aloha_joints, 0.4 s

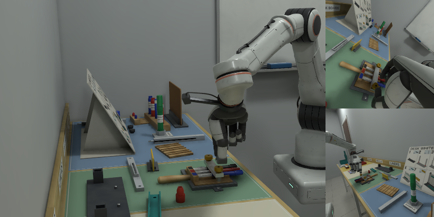R joints -47 24 86 -64 124 101, 462 290 72, 0 1 -100, -9 -100 -1, 20, tips 24 38 155, 24 96 157, 9 62 105, -14 56 92, -30 56 84. Torso joints 340. Base. Camera 683 1458 483, -5 -98 -21, -100 6 -3
[-0.818, 0.410, 1.510, -1.126, 2.160, 1.765, 0.14, 0.024, 0.038, 0.155, 0.024, 0.096, 0.157, 0.009, 0.062, 0.105, -0.014, 0.056, 0.092, -0.030, 0.056, 0.084, 0.340, 0.000, 0.000, 0.000]

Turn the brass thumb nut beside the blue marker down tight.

[-0.832, 0.300, 1.498, -1.263, 2.364, 1.599, 0.15, 0.024, 0.038, 0.155, 0.024, 0.096, 0.157, 0.009, 0.062, 0.105, -0.014, 0.057, 0.093, -0.030, 0.056, 0.084, 0.340, 0.000, 0.000, 0.000]
